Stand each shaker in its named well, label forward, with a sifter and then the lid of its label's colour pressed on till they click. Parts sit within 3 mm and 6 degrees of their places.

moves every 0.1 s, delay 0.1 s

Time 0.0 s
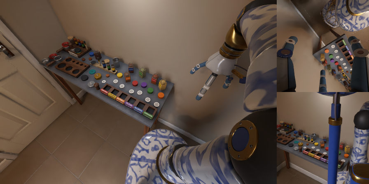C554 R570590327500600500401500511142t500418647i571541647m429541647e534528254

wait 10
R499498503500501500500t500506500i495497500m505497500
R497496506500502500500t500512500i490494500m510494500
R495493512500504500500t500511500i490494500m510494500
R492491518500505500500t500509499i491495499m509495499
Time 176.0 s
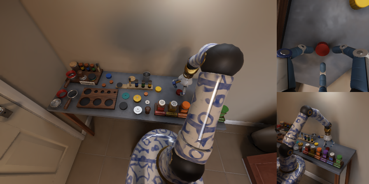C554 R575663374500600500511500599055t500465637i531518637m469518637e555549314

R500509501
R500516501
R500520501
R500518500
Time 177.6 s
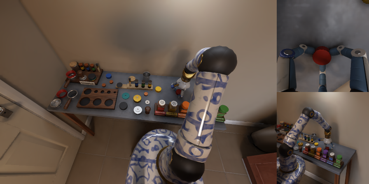C554 R575673374500600500511500599041t500469635i524513632m476513632e556554318

hold
hold
R500492500
R500482500
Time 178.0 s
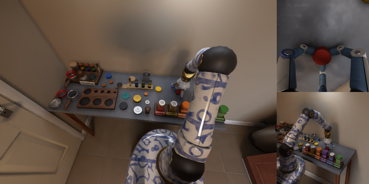C554 R575670374500600500511500599041t500469635i524513632m476513632e556553317

R500467499
R500456499
R500450499
R500452500t500505498i495496498m504497499
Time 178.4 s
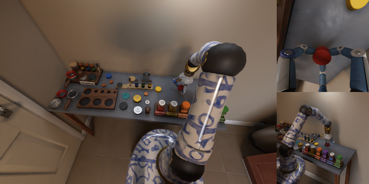C554 R575654374500600500511500599041t500469635i524513632m476513632e554546310

R500463500
R500476500
R500489500
hold
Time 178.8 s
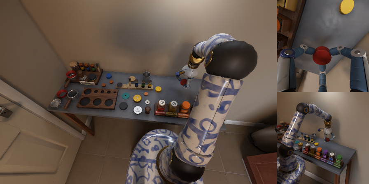C554 R575643374500600500511500599041t500469635i524513632m476513632e552542305

hold
hold
B500502500
B500508500
Ri496496498m504496499 B500516500
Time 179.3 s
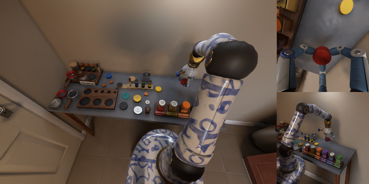C554 R575643374500600500512500599041t500469635i524513632m476513632e552543305

B500525500
B500533500
B499540500
B499544500
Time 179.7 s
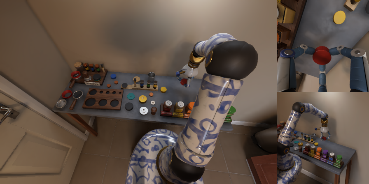C554 R575643374500600500511500599040t500469635i524512632m476512633e552543305

B499549500
B500552500
B500553500
B499553500
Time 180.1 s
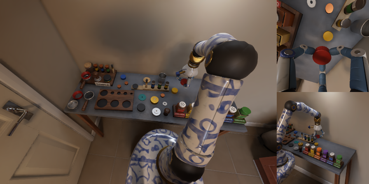C554 R575643374500600500511500599040t500469635i524512632m476512633e552543305

B499552501
B499550501
B500545500
B500539500
